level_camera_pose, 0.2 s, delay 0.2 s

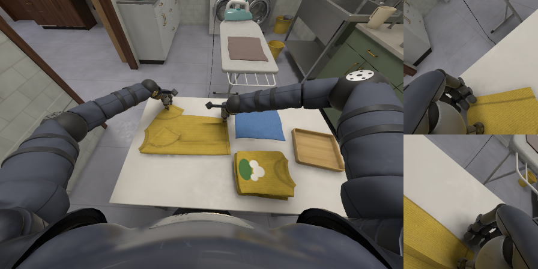R 121 576 479, 0 100 -4, 5 4 100, 27, tips 15 25 124, 21 66 126, 4 66 125, -12 67 122, -27 69 109. L -194 575 572, 0 100 -4, -14 -4 -99, 28, tips 15 -26 124, 21 -71 125, 3 -68 125, -13 -68 122, -27 -70 109. Base. Head 0 57. Camera 592, 0 84 54, 100 0 0
R530644370500600496505504600027t500500500i500500500m500500500r500500500l500500500 L451644393500600496486496401028t500500500i500500500m500500500r500500500l500500500 B500500500 E500500

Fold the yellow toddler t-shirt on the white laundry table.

R530644371500600498505502600030i500503500m500502500r500503500l500503500 L451644394500600498486498401036t500503500i500495500m500497500r500496500l500497500 E499500
